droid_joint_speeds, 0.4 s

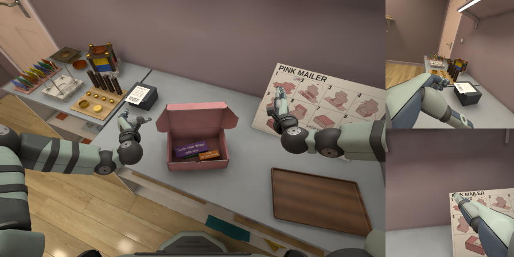R joints 129 49 15 125 -16 57 -2, 561 -243 248, 69 50 -53, 66 -73 18, 25, tips 46 87 62, 23 120 81, 4 129 86, -15 122 82. L joints 91 43 41 118 -48 85 -20, 561 209 184, 84 -33 -42, -37 -93 -1, 81, tips 13 11 103, 18 -89 104, 3 -90 105, -10 -90 103. Torso joints 767. Base. Head 0 54. Camera 127 0 710, 58 0 -81, 0 -100 0

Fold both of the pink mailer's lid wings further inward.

[-0.36, 0.11, 0.76, -0.15, 1.16, 0.24, 1.18, 0.69, 0.000, 0.000, 0.000, 0.000, 0.000, 0.000, 0.000, 0.000, 0.000, 0.000, 0.000, 0.000, 0.00, 0.00, 0.00, 0.00, 0.00, 0.00, 0.00, 0.00, 0.000, 0.000, 0.000, 0.000, 0.000, 0.000, 0.000, 0.000, 0.000, 0.000, 0.000, 0.000, 0.000, 0.000, 0.000, 0.000, 0.00, 0.00]
